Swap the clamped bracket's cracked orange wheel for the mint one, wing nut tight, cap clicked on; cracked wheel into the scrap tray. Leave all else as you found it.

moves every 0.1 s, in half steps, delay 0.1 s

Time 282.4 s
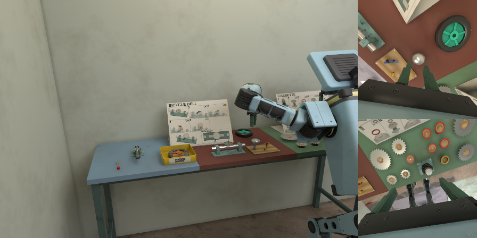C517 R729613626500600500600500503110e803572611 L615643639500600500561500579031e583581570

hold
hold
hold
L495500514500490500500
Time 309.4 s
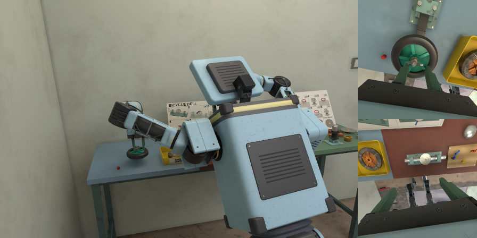C517 R560613590500600500596500529110e635572595 L436651581501600500598499520040e436577505

L503500551500488500500
L519500538500488500500
L530500524502488501500
L537500504502488501500
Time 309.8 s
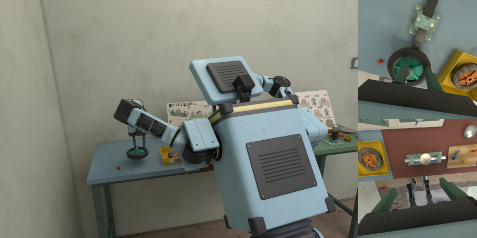C517 R560613590500600500596500529110e635572595 L438651590500600499596500530041e440577515

L539500486500488500500
L531500470500486500500
L516500460500486500500
L499500457500486497500
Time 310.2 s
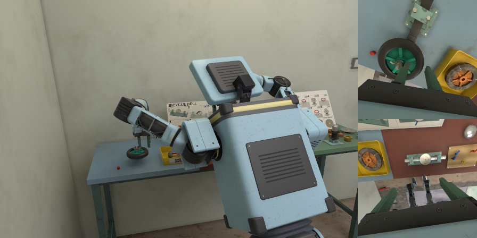C517 R560613591500600500596500529110e635572595 L445651585499600500592500540040e439574511

L485500462500488497500
L469500478500488500500
L462502495499486502500
L461502514499486502500
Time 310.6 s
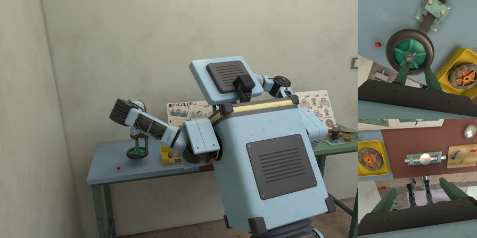C517 R560613590500600500596500529110e635572595 L440651581500600500588499548040e437575506

L462502529500486500500
L473500542500486500500
L488500548500488500500
L509500543500488500500
